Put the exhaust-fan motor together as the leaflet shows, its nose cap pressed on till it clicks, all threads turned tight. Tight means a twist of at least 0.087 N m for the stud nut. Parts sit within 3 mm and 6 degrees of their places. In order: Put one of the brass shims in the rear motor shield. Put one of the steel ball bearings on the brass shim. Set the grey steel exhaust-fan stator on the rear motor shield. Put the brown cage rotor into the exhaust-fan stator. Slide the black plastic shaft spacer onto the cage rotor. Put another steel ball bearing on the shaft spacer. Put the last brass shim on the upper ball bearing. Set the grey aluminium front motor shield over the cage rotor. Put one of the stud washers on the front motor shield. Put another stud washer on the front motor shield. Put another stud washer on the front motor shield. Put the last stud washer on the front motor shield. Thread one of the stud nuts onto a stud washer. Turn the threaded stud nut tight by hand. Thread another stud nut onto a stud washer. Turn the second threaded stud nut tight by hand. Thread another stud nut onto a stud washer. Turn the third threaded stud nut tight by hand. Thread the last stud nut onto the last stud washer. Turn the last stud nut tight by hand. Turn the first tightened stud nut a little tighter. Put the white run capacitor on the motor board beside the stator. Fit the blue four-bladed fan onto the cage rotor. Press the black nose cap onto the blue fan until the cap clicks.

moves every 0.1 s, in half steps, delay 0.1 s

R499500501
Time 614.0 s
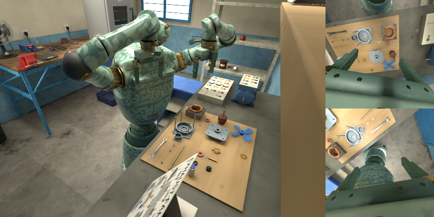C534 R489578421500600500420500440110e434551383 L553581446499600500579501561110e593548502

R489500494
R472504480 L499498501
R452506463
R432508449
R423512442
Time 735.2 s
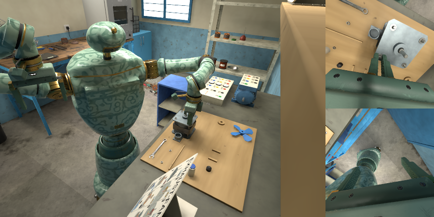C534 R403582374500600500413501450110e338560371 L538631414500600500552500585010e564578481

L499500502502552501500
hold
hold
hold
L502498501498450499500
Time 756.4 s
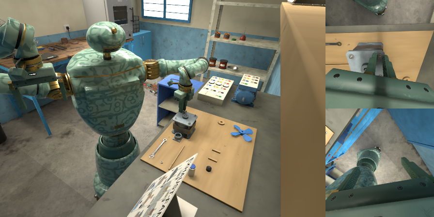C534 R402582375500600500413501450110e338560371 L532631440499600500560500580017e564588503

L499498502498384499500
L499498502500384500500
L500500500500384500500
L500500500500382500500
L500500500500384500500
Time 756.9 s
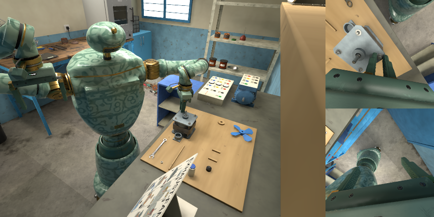C534 R402582375500600500413501450110e338560371 L532631440500600500465500594017e564590503

L500500500500384500500e500498500
L499498502500384500500
L499498502500384500500
L499500502500384500500
L500500500500384500500
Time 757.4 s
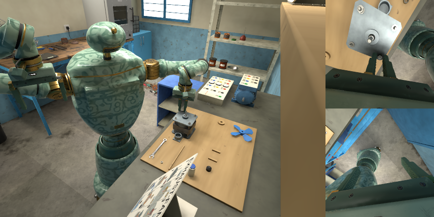C534 R402582375500600500413501450110e338560371 L532630440499600500400499510017e564591503

L500500500500384500500
L500500500501384498500
L499498502501384498500
L499498502500382500500
L500500500500386500500
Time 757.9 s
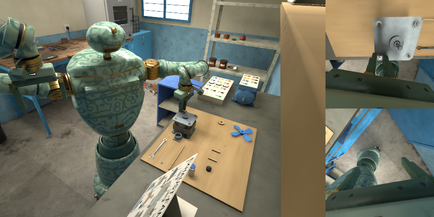C534 R402582375500600500413501450110e338560371 L532630440500600500448500415017e564593502

L500500500500384500500
L499500502500384500500e498502499
L499500502501384498500
L500500500500382500500
L500500500500384500500
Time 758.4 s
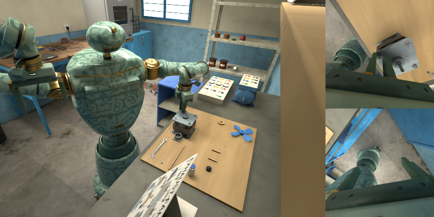C534 R402582375500600500413501450110e338559371 L532631440500600500552500415017e564595502

L500498500500394500500
L499498502500412500490
L499500502500450500500
L500500500500482500500
hold
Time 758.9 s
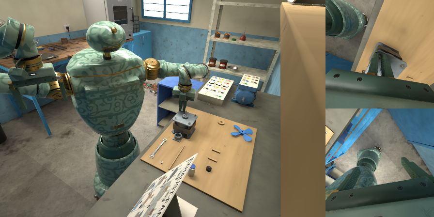C534 R402582375500600500413501450110e338560371 L532630440500600500597500474010e564597501

hold
L500500500500502500497
hold
hold
L500500500500550500500
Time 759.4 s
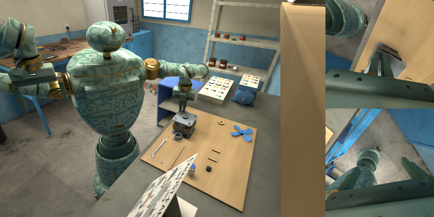C534 R402582375500600500413501450110e338560371 L532630440500600500597500474009e564597501

L500500500500598500500
L500500500500614500500
L500500500500616500500
L500500500500616500500
L500500500500616500500
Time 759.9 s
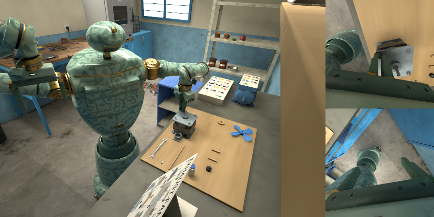C534 R402582375500600500413501450110e338560371 L532630440500600500537500407009e564595501

L500500500500616500500
L500500500499616502500
L500500500497616500500
L500500500498616499500
L500500500500616500500
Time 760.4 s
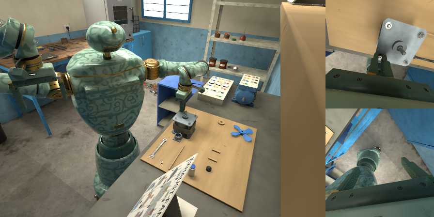C534 R402582375500600500413501450110e338560371 L532631440500600500433500425009e564593502

L500500500500616500500
L500500500500616500500
L500500500500616500500
L500500500499616502500
L500500500499616502500
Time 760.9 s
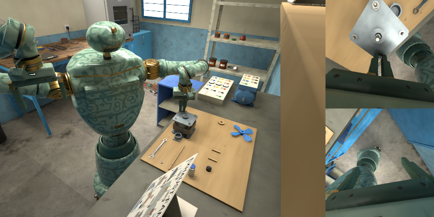C534 R402582375500600500413501450110e338560371 L532631440500600500407500537009e564591503

L500500500500616500500
L502500501500616500500
L502500501500616500500
L500500500500618500500
L500500500500616500500
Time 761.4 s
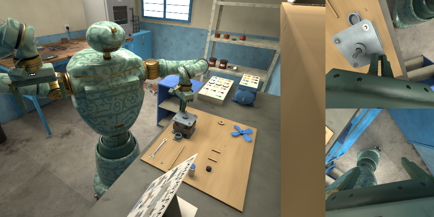C534 R402582375500600500413501450110e338560372 L532631440500600500482500598009e564590503

L500500500500614500500
L502500501500604500500
L502500501500588500508e499490504
L502500501500552500500
hold
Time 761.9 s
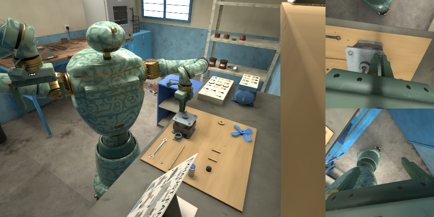C534 R402582375500600500413501450110e338560371 L532631440500600500569500573017e564588504

L499500502500502500500
hold
hold
hold
L500498500500450500500
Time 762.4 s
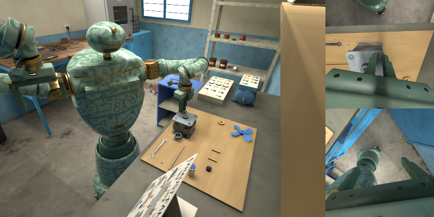C534 R403582375500600500413501450110e338560371 L532631440500600500571500571017e564588504

L500498500500400500500
L499500502500384500500
L499500502500384500500
L500500500500384500500
L500500500500384500500
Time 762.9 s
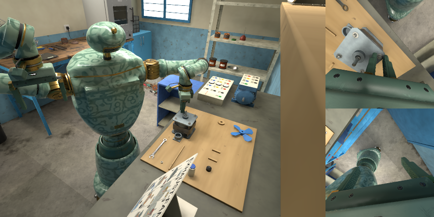C534 R402582375500600500413501450110e338560371 L532631440500600500476500597017e564590503

L499498502500382500500
L499498502500382500500
L500500500500384500500e500502500
L500500500500384500500
L498498499498384499500
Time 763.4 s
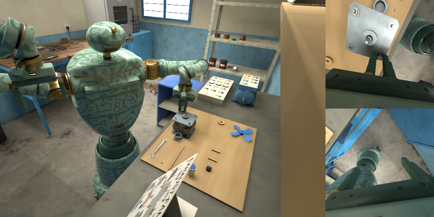C534 R402582375500600500413501450110e338560371 L532631440499600500402499521017e564591503

L499500502500384497500
L499500502500386500500
L500500500500384500500
L500500500500384500500
L500498500500384500500e500500497
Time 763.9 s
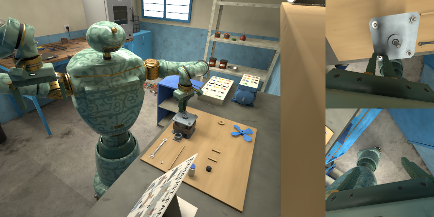C534 R402582375500600500413501450110e338560371 L532631440500600500438500421017e564593502

L499498502500384500500
L499500502500384500500
L499500502500384500500
L500500500500384500500
L500500500500384500500
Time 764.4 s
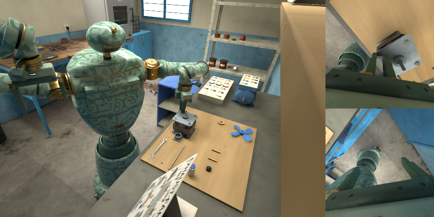C534 R402582375500600500413501450110e338560371 L532631440500600500543500410017e564595502

L500498500500386500500
L499498502500394500500
L499500502502412501490
L499500502502448501500
L500500500500484500500
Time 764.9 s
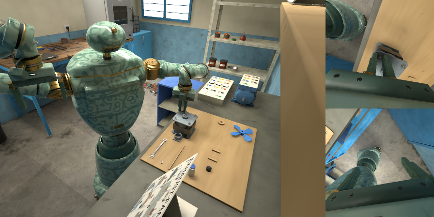C534 R402582375500600500413501450110e338560371 L532631440500600500596500473010e564597501

hold
hold
hold
L500500500500550500500
L500500500500598500500
L500500500500614500500
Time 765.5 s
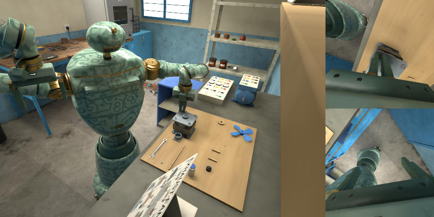C534 R402582375500600500413501450110e338560371 L532631440500600500581500441010e564597501

L500500500500616500500
L500500500500618500500
L500500500499616502500
L500500500499616502500
L499500502500616500500
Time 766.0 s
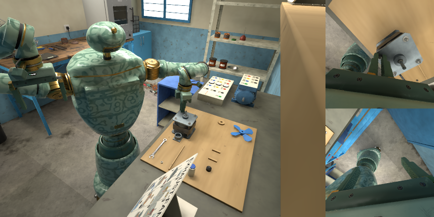C534 R402582375500600500413501450110e338560371 L532631440499600500494500400009e564594502

L499500502498616499500
L499500502500616500500
L499500502500616500500
L499500502500614500500
L499500502500616500500
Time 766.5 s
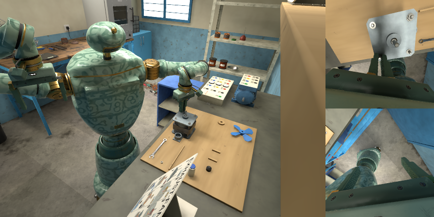C534 R402582374500600500413501450110e338560371 L532631440500600500408500462010e564592502

L499500502500616500500
L499500502500616500500
L502500501500616500500
L502500501502616501500e499488502
L502500501502616501500
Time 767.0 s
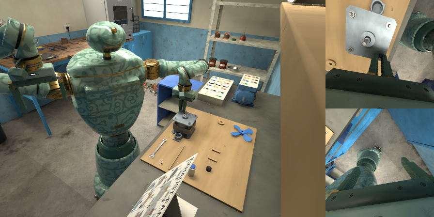C534 R402582375500600500413501450110e338560371 L532631440500600500424500565009e564590503

L502500501500618500500
L502500501500616500500
L502500501500616500500
L502500501500614500500
L502500501500604500500
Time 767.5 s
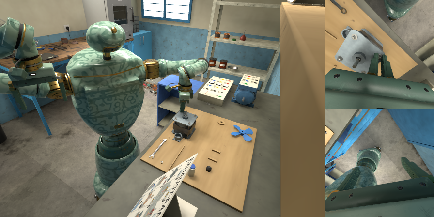C534 R402582375500600500413501450110e338560371 L532631440500600500525500597010e564589504

L502500501500590500508
L502500501500554500500
hold
hold
hold
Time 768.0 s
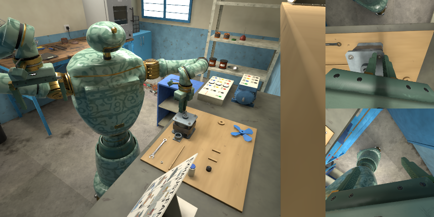C534 R402582375500600500413501450110e338560371 L532631440500600500571500571018e564589504

hold
L500500500500450500500
L500500500500402500500
L499498502500384500500
L499498502500384500500
L500500500500384500500e500500497
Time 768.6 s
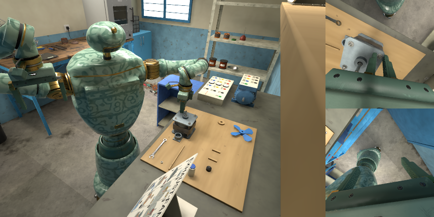C534 R402582375500600500413501450110e338560371 L532631440500600500508500600018e564590503

L500500500500384500500
L499498502500384500500
L499500502500384500500
L500500500500384500500
L500500500500384500500
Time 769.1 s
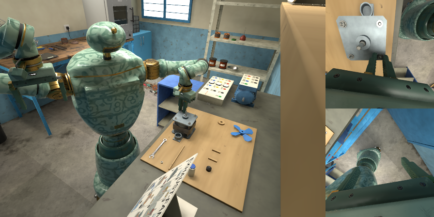C534 R402582375500600500413501450110e338560371 L532631440500600500409500542018e564591503

L499500502500384500500
L499498502500384500500
L500498500501384498500e501498496
L498500499501384498500
L498500499500384500500
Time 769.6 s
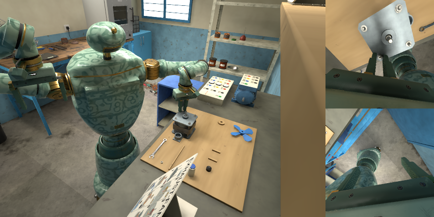C534 R402582375500600500413501450110e338560371 L532631440500600500416500446018e564592502

L499500502500384500500
L499498502500384500500
L500498500500382500500
L500500500500382500500
L499500502501384498500
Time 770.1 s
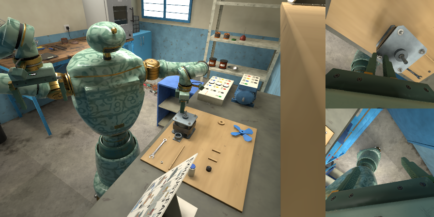C534 R402582375500600500413501450110e338560371 L532631440500600500522500403018e564595502

L499500502501384498500
L500500500500386500500
L500500500500396500500
L499498502500412500490
L499498502500450500500
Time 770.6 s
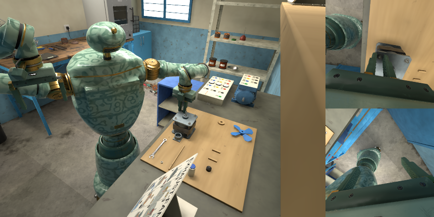C534 R403582375500600500413501450110e338560371 L532631440500600500595500467010e564597501

L500500500500484500500
hold
L500500500500500500497
hold
hold
L500500500500550500500
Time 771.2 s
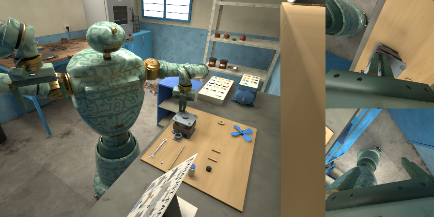C534 R402582375500600500413501450110e338560371 L532631440500600500595500470009e564598501

L500500500500600500500
L500500500500616500500
L500500500500616500500
L500500500500616500500
L500500500500616500500
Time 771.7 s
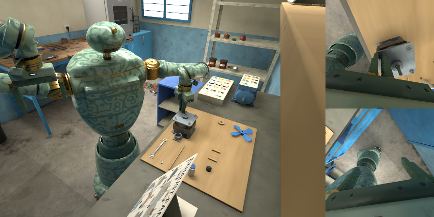C534 R402582375500600500413501450110e338560371 L532631440500600500527500404009e564595501

L500500500499618502500
L500500500499616502500
L500500500498616499500
L500500500498616499500
L500500500500616500500
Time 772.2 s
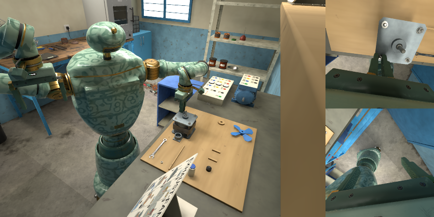C534 R402582375500600500413501450110e338560371 L532631440500600500425500434009e564593502

L500500500500614500500
L500500500500616500500e499486502
L500500500500618500500
L500500500499616502500
L500500500499616502500
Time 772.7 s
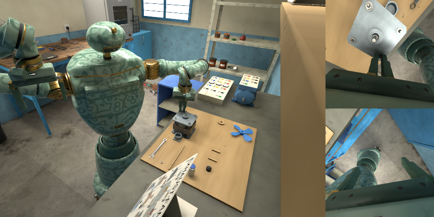C534 R402582375500600500413501450110e338560371 L532631440500600500407500537009e564591503

L500500500500616500500
L500500500500616500500
L500500500500616500500
L500500500500616500500
L500500500500616500500
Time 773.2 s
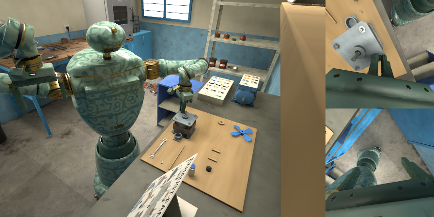C534 R402582375500600500413501450110e338560371 L532631440500600500492500600009e564589503

L500500500500614500500
L500500500500606500500
L500500500500590500508
L500500500500552500500
hold
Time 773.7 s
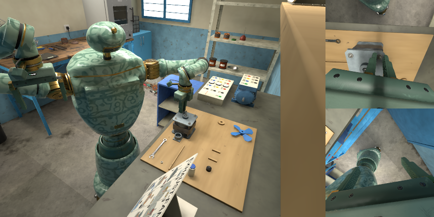C534 R402582375500600500413501450110e338560371 L532631440500600500570500571017e564589503

hold
hold
L500500503500450500500
L500500503500400500500
L499498502500384500500
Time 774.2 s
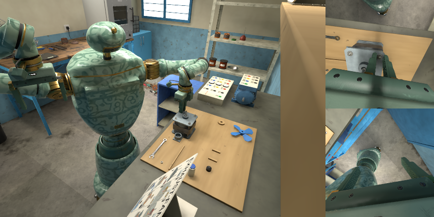C534 R402582375500600500413501450110e338560371 L532632440500600500540500592017e564589503

L498498499500386500500e501500498
L500500500500384500500
L500500500498382499500
L499500502498384499500
L499498502500384500500
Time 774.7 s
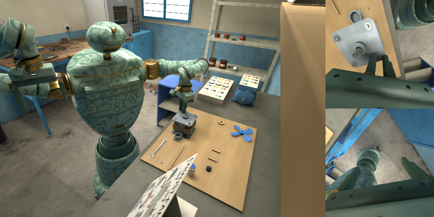C534 R402582375500600500413501450110e338560371 L532631440500600500428500569017e564590503

L500498500500384500500
L500500500500384500500
L499500502500384500500e500500503
L499500502500384500500
L500498500500384500500
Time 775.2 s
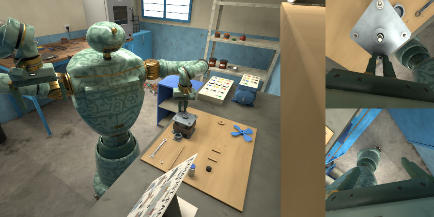C534 R402582375500600500413501450110e338560371 L532631440500600500403500476017e564591503

L500500500500384500500
L500500500500386500500
L499500502501384498500
L499498502501384498500
L497500500500384500500
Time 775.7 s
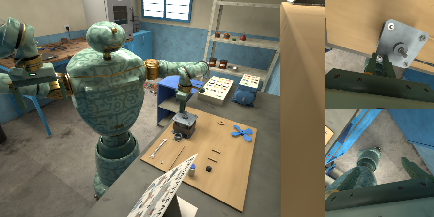C534 R402582375500600500413501450110e338560371 L532631440500600500478500402017e564594502

L500500500500384500500
L500500500500384500500
L500498500500384500500e500502500
L499498502500384500500
L499500502500394500500
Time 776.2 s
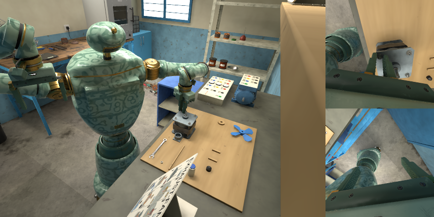C534 R402582375500600500413501450110e338560371 L532631440500600500578500437017e564596502

L499500502500412500483
L500500500500448500500
hold
L500498500502498501500
hold
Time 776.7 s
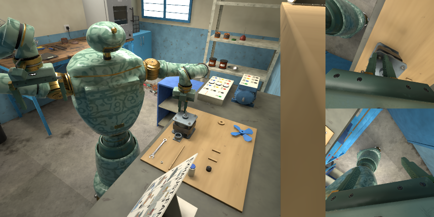C534 R402582375500600500413501450110e338560371 L532631440499600500597501474010e564597501

hold
hold
hold
L499498502498548499500
L500498500498596499500
L500498500500612500500
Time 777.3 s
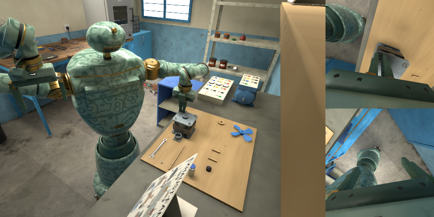C534 R403582375500600500413501450110e338560371 L532631440500600500575500433009e564596502

L500498500500612500500
L500498500500612500500
L500498500498614499500
L500500500498614499500
L500500500500614500500
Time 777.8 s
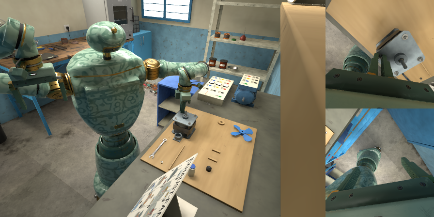C534 R402582375500600500413501450110e338560371 L532632440500600500486500401009e564594502

L500500500500612500500
L500500500500612500500
L500500500500614500500
L500500500499612502500
L500500500499614502500
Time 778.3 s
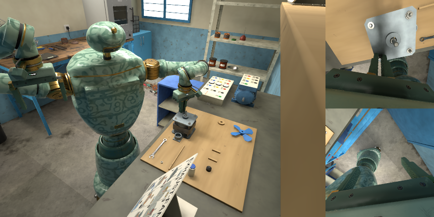C534 R402582375500600500413501450110e338560371 L532632440500600500403500475009e564592503

L500500500500612500500
L500500500500598500500
L500500500500580500500
L500500500500562500500
L500500500500550500500
